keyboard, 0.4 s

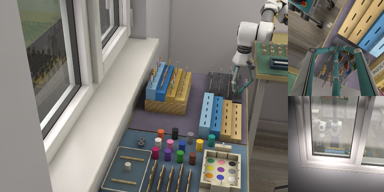R 427 905 1442, 0 100 0, -98 0 22, 3, tips 0 -9 200, 7 4 200, -5 4 200. Base. Camera 937, 0 54 84, 100 0 0

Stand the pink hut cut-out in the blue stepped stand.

> a10 r35 s21 z8 thumb 0 10 -6 index -13 -8 -7 middle 13 -9 -7
